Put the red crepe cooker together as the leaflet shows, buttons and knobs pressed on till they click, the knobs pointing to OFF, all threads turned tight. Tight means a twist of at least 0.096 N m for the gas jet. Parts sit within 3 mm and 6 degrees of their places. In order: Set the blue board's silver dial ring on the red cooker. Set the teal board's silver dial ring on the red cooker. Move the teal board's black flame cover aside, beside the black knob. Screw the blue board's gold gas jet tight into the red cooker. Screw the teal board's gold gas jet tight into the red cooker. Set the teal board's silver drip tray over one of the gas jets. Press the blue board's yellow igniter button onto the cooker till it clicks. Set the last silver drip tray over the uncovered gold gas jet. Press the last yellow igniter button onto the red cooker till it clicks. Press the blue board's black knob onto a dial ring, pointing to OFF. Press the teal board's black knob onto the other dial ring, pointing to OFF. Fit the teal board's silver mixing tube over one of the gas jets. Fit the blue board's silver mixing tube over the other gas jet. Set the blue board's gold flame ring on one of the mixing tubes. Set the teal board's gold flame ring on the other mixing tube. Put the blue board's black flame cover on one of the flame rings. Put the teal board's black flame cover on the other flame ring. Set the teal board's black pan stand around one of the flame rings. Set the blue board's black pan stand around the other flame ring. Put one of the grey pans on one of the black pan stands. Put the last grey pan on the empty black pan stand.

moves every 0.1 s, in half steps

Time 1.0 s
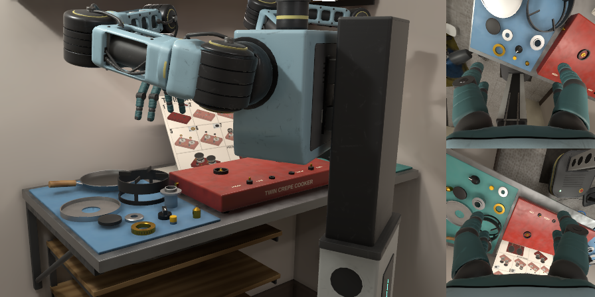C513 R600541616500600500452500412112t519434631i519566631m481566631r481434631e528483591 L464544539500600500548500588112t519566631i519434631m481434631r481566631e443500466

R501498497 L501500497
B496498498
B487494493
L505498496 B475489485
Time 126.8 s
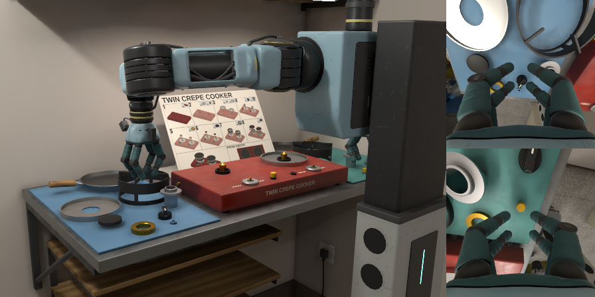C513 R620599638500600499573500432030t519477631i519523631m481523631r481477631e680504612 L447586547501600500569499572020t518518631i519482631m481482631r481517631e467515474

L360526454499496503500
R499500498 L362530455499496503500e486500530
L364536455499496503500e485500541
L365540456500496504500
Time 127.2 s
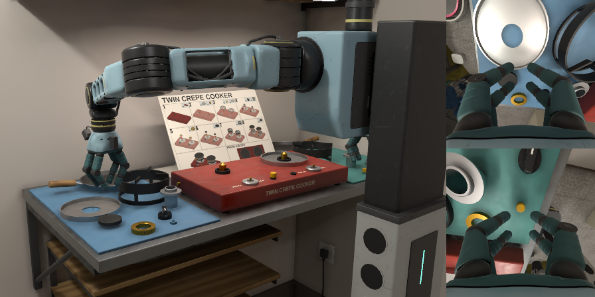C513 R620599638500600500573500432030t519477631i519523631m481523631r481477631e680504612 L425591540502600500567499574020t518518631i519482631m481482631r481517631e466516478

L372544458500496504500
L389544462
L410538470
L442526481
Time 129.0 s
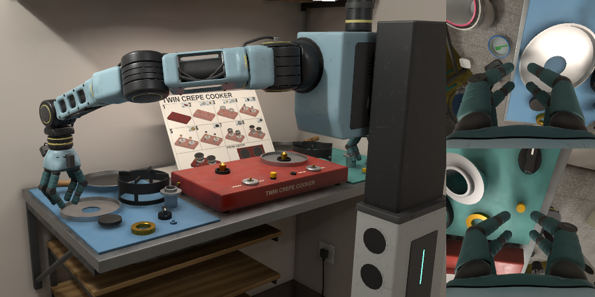C513 R620599638500600500573500432030t519477631i519523631m481523631r481477631e680504612 L402600533500600500566500575020t518518631i519482631m481482631r481517631e462519492

R501528497 L500528500
R502538499 L500538500
R502538499 L502538499
R502532499 L502532499
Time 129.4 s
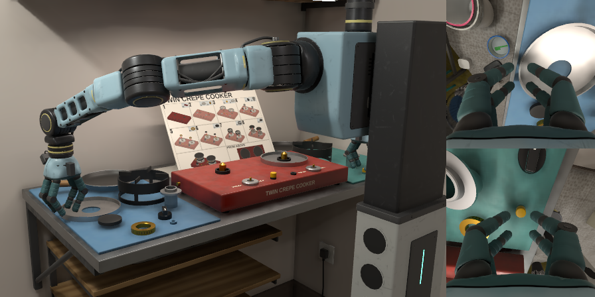C513 R620605638500600499573500432030t519477631i519523631m481523631r481477631e679507614 L402605533500600500566500575020t518518631i519482631m481482631r481517631e462522494

R501524497t500505500i500495500m500495500r500504500 L501526497t500495500i500505500m500506500r500496500
R501516497 L501516497
R501510497t500505500m500495500r500504500 L501510497t500495500m500506500r500496500
Rt500505500i500495500m500495500r500504500 Lt500495500i500505500m500506500r500496500
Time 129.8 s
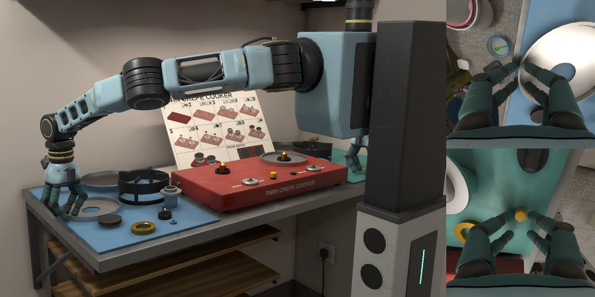C513 R620608638500600500573500432021t519482631i519518631m481518631r481480631e679509615 L402608533500600500566500575010t518513631i519486631m481487631r481514631e462523495

Rt500505500i500495500m500495500r500504500 Lt500495500i500505500m500506500r500496500
Rt500505500i500495500m500495500r500504500 Lt500495500i500505500m500506499r500496500
Ri500498500m500495500r500504500 Lt500495500i500505500m500501499r500496500
Rt500500499i500501500m500495500r500504501 Lt500495500i500501500r500496500
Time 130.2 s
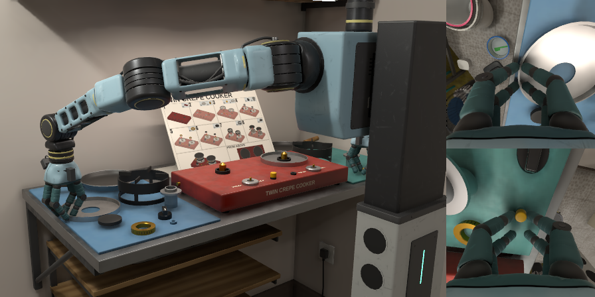C513 R620608638500600500573500432015t519485632i519516632m481513631r481485631e678509615 L402608533500600500566500575001t518508631i519491631m481491631r481509631e462523495

Rr500504500 Lt500498500i500499500r500496500
Rr500504500 Lt500501500r500496501
Rt500514495i500479491m500482491r500518492 Lt500493497i500512495m500511496r500491496
Rt500527486i500461476m500466476r500534477 Lt500480488i500532480m500530482r500473482
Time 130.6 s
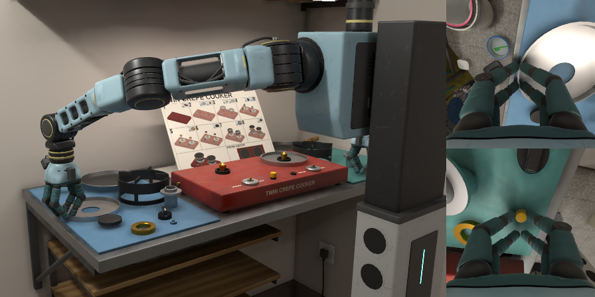C513 R620608638500600500573500432012t519487630i519515631m481505629r481493629e678509615 L402608533500600500566500575000t518506631i519491631m481491631r481506631e462523495

Rt500534477i500453460m500459461r500541462 Lt501469477i500544462m500543463r500460463
R498498496t500531480i500455464m500464467r500536468 L501502497t501468474i500545456m500544457r500458457
Rt500529482i500456466m500466470r500534471 Lt501469476r500459459
Lm500543458
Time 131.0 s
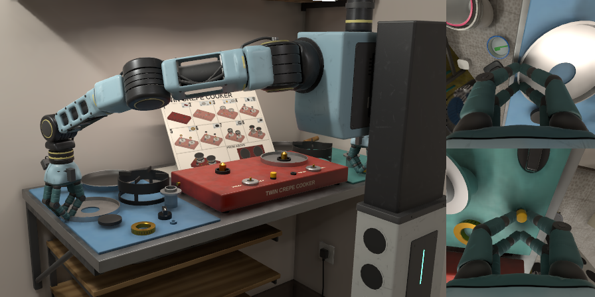C513 R620608638500600500573500432010t519489629i519515631m481504628r481494628e678509615 L402608533500600500566500575000t518504629i519493630m481493630r481504630e462524496

Rt500528483m500466471r500534472
Ri500456467
hold
hold
R501484497
